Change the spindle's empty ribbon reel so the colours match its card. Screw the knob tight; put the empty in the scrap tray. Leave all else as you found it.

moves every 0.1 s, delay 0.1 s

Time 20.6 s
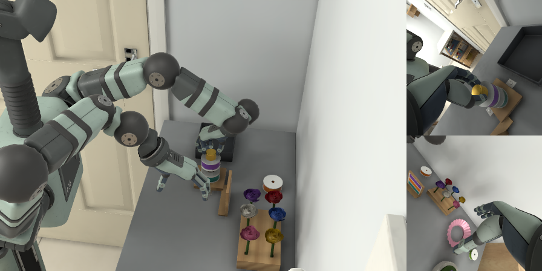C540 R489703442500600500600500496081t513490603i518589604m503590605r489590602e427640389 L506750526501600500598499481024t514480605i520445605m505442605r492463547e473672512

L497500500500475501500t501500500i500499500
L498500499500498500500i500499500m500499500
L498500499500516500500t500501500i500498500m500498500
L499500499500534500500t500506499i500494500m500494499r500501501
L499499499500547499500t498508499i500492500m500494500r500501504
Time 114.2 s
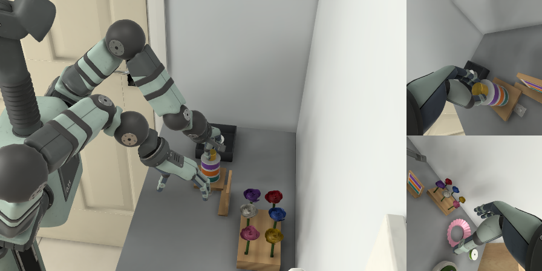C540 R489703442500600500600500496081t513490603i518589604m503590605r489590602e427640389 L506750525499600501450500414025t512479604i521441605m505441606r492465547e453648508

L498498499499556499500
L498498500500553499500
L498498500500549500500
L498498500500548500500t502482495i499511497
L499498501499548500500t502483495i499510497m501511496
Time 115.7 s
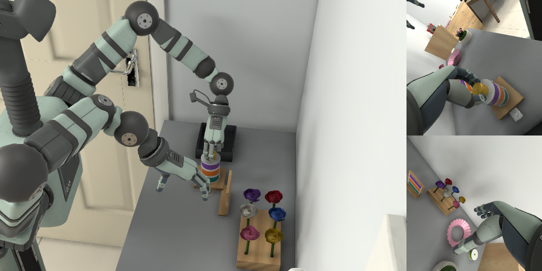C540 R489703442500600500600500496081t513490603i518589604m503590605r489590602e427640389 L505750526500600500537500593025t513479604i520442605m506441606r492464547e460662553

L499499500500557500500m500508497
L499499499500557500500
L499499499500557500500t500490498i499506499m500506498
L499499499500557499500t500497500i500502500m500502500
L498499499500552499500t500501500i500499500m500499500
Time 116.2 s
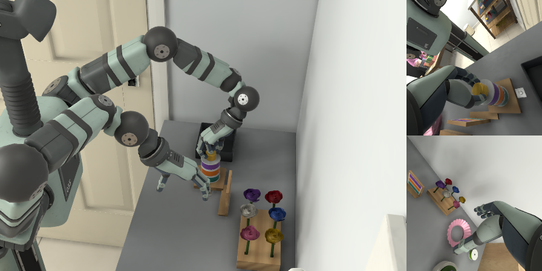C540 R489703442500600500600500496081t513490603i518589604m503590605r489590602e427640389 L506750526500600499599500517026t513480605i520441605m505441606r492464547e472669532

L498499499500535500500
Li500499500m500499500
L499500501500493500500t499500500i500499500m500499500
L499500502500476500500t499503500i500497500m500496500
L498500502500460500500t500508500i500493500m500494500r500501503
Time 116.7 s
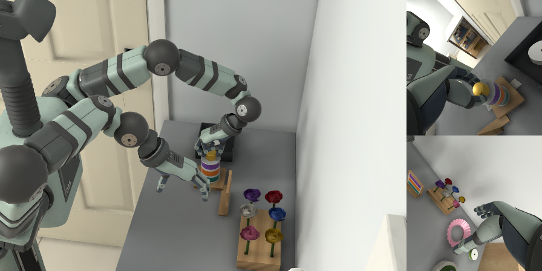C540 R489703442500600500600500496081t513490603i518589604m503590605r489590602e427640389 L506750526500600500600500501030t513482605i520439606m505439606r492464547e472669528

L498500501500450500500t500506500r500502505
L498499500501444500500i500497500r500502505
L498499500501444500500r500501505
L498499499500444500500r500500504e476485540
L498499499500444500500
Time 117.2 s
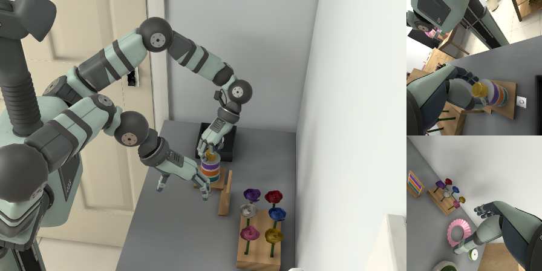C540 R489703442500600500600500496081t513490603i518589604m503590605r489590602e427640389 L505751526500600500556500583041t513488605i520434606m505434606r492466554e464664549

L498498499500445500500
L498499500500445500500
L499499499500445500500
L499499499501445500500
L499499498501445499500
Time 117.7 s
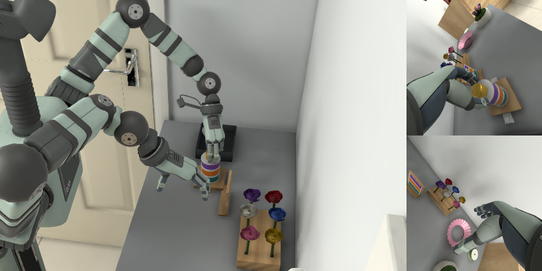C540 R489703442500600500600500496081t513490603i518589604m503590605r489590602e427640389 L505750525499600500470500595041t513488605i520434606m505434606r492466555e451656560

L499499499501445499500
L500498499501445499500
L500498498500445499500
L501498498500448499500e506487466
L501498498500451499500e511492463
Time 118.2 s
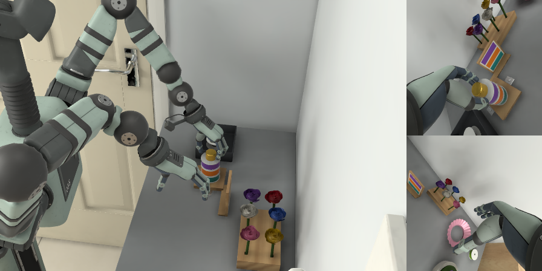C540 R489703442500600500600500496081t513490603i518589604m503590605r489590602e427640389 L505751525499600500404499528041t513488605i520434606m505434606r492466555e444647553

L501498498500452499500
L500499499500452499500
L500500498500450500500
L500499499500447500500
L500499500500444499500
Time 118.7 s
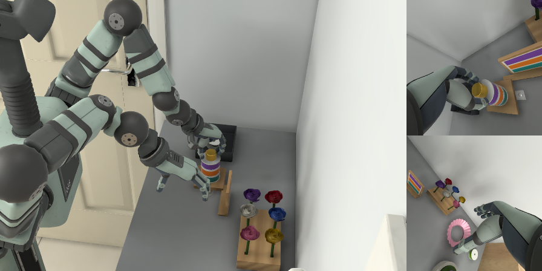C540 R489703441500600500600500496081t513490603i518589604m503590605r489590602e427640389 L505750524499600500423499436041t513488605i520434606m505434606r492466555e452645521

L500500501500444499500
L500500501500443499500
L499500501500444500500
L499500501500443500500
L499501502500443500500
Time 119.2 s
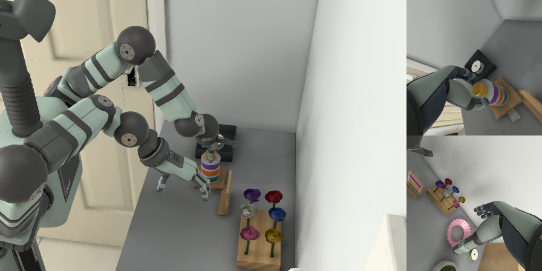C540 R489703442500600500600500496081t513490603i518589604m503590605r489590602e427640389 L506750524500600500513500401041t513488605i520434606m505434606r492466555e462656509

L498500502500444500500
L498500501500445500500
L498500501500444500500
L498501501499444500500e517529507
L499500501499449500500t500497500i500504500m500504500
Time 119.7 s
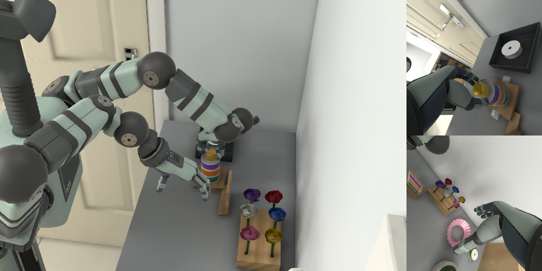C540 R489703441500600500600500496081t513490603i518589604m503590605r489590602e427640389 L506750525500600500591500458041t513488605i520434606m505434606r492466555e472672510

L498499501500456500500t500495500i500505500m500506500e509511522
L498499500500466500500t500495500i500506500e505503526
L498499501500477500500t500495500i500506500m500506500
L498499501500486500500t500495500i500505500m500505500
Lt500495500
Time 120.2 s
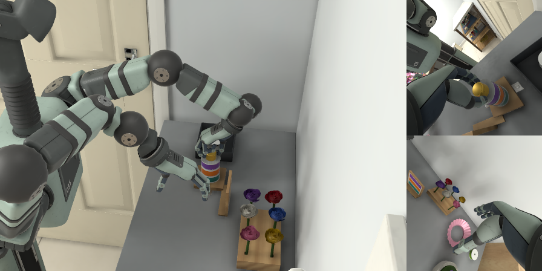C540 R489703442500600500600500496081t513490603i518589604m503590605r489590602e427640389 L506750525500600500599500512028t513482605i520441606m505441606r492466555e475675520

L499500499t500495499i499504499m500504498
Lt502480494i498511497m499511495r500500498
Lt503469487i497517494m499517492
L499500499500511500500t504463482i497521492m499519491r500500497
L499499499500532500500t505463482i497522492m499520491
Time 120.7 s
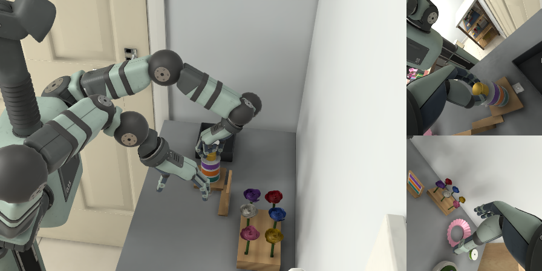C540 R489703442500600500600500496081t513490603i518589604m503590605r489590602e427640389 L506751525500600500600500508024t513478604i520442605m505442605r492466553e475675519

L498499499500549500500t504463482r500500498
L498498499499556500500r500500498
L498498499499557500500i498523491r500500498
L499498499500558500500
L499497499500558500500t501464482r500500498
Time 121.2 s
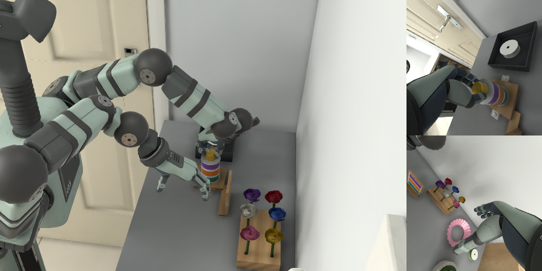C540 R489703442500600500600500496081t513490603i518589604m503590605r489590602e427640389 L506751525500600500573500431022t515478604i519441606m502443605r492466550e469667508

L499497499500558500500
L499497499500557500500e476472498
L499497499500557499500t501465482r500499498
L499497498500557499500
L499497498500558499500t501466483
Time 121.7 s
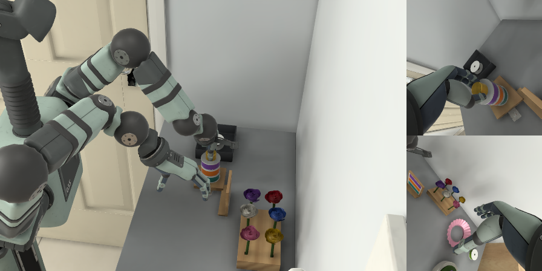C540 R489703442500600500600500496081t513490603i518589604m503590605r489590602e427640389 L506751525500600500470499405022t513477604i519441606m502443605r492465548e454650505

L499496499500558500500
L498496499500557500500r499499499
L498496499500556499500
L498497500500554499500t501467484i498522491e492491545
L498497500500552499500e495496534
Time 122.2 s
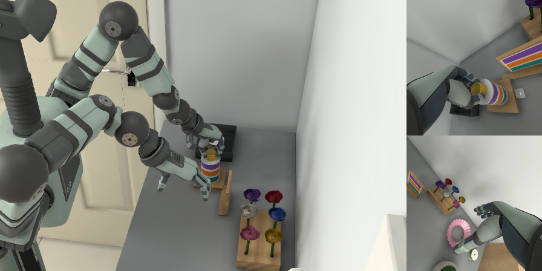C540 R489703442500600500600500496081t513490603i518589604m503590605r489590602e427640389 L505751525498600500406498466022t512477604i520442605m501442605r491464546e448643519

L498497500500551499500e501502530
L499497500499552499500i496520492e505507541
L499497501499554499500
L499497501499556499500t505468485i495518493
L500497501499558499500
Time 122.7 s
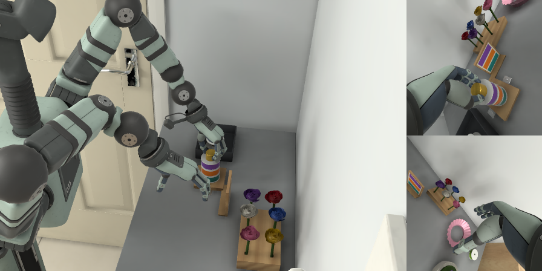C540 R489703442500600500600500496081t513490603i518589604m503590605r489590602e427640389 L505751525499600500423499564022t509477603i521444605m502442605r491464546e449646543

L500497500500558500500e518524523
L500497500500557500500t504467484i497520492m503521490
L500497499499557500500t504466484i498521492
L500496499499557500500t503465483
L499496499499553499500
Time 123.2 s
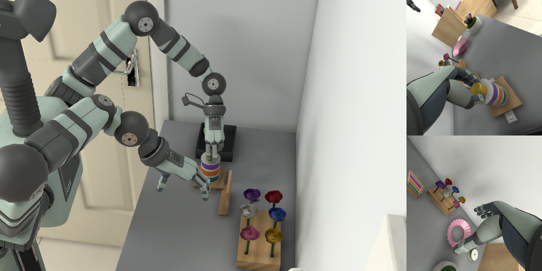C540 R489703442500600500600500496081t513490603i518589604m503590605r489590602e427640389 L505751526500600501504499600022t512478604i520443605m504442605r491464546e458656549

L498496499499535499500
L498496499499515500500t500467484m501519491
hold
Lt497468485i497520492m500517492
L497496500500503500500t497468486i497520493m499516493
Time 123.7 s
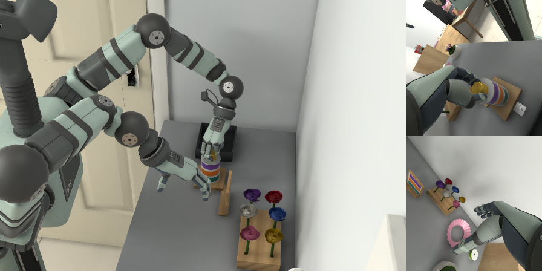C540 R489703442500600500600500496081t513490603i518589604m503590605r489590602e427640389 L506751526500600500545500589022t515478604i521443605m506443606r491464546e465663546

L497496499500519500500t496469487i496519493
L497496499500534500500
L497497499499528501500t496471487i497519493m500516492
hold
Lt494469486i499520493m500516492
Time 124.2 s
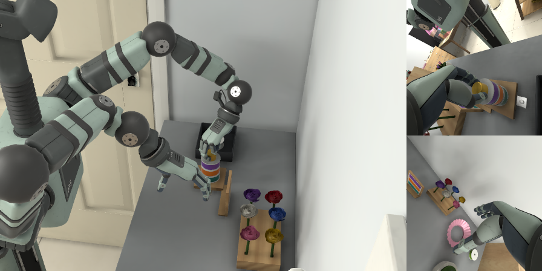C540 R489703442500600500600500496081t513490603i518589604m503590605r489590602e427640389 L506751526500600500572500570022t517478604i520442605m504444606r491464546e469668543

Lt492469486
Lt497477491i498515495m501512494
Lt497492498i499505499m501504498
Lt500501500i500499500m501500500
Lm500499500
Lt499500500i500499500m500499500
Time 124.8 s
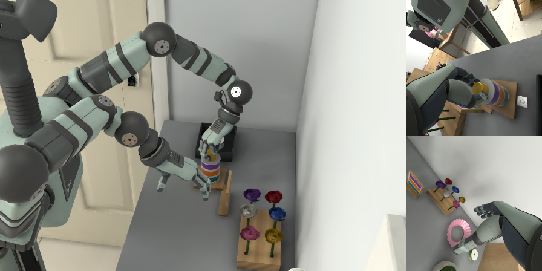C540 R489703442500600500600500496081t513490603i518589604m503590605r489590602e427640389 L506751526500600500572500569025t518480604i520441606m504443606r491464546e469668543

Lt499500500i500499500
Lt500501500i500497500m500498500
Lt498505500i500494500m500493499r500501503
Lt496506500m501492499r500501504
Lt496505500i500497500m501495499r500500505
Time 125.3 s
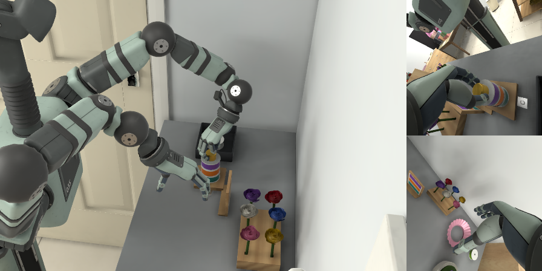C540 R489703442500600500600500496081t513490603i518589604m503590605r489590602e427640389 L505750526500600500572500569033t517484604i520437606m504437606r491465548e469668544

Lt497502500m501499500r501501505
Lt498500500m500501500r501501504
L499497500t499501500i500498500m500499500r500501504
L499489499t499505500i500495500m500495500
L498478499t500508500i500492500m500492500
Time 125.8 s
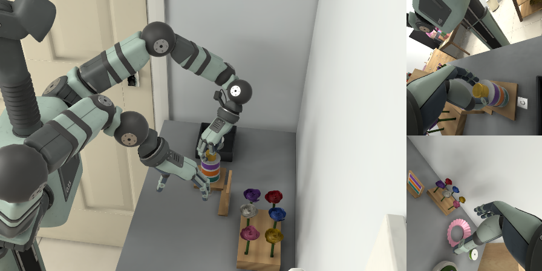C540 R489703442500600500600500496081t513490603i518589604m503590605r489590602e427640389 L505750526500600500572500569039t513487604i520435606m505435605r492466554e469668544

L495467500500497500500t500509500i500491500m500491500
L491460500500494500500t500501500i500500499m500500499
L485458500500489500500t500501500i500499500m500499500
L480461501500486500500t500503500i500497500m500497500
L478463501500484500500t500508500i500491500m500492500
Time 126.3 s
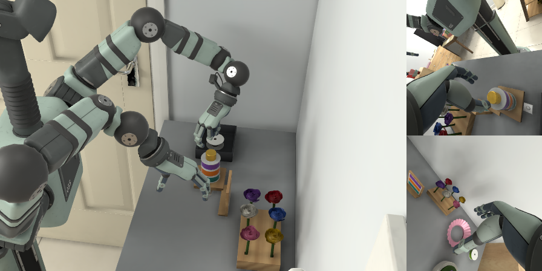C540 R489703442500600500600500496081t513490603i518589604m503590605r489590602e427640389 L502734526500600500566500575052t513493604i520429605m505428605r491466555e460658548

L479465500500484500500t500511500i500490500m500490500
L483472500500487501500t500512500i500489500m500489500
L488481500500491501500t500510499m500489500
L493490500500495500500i500494499
hold
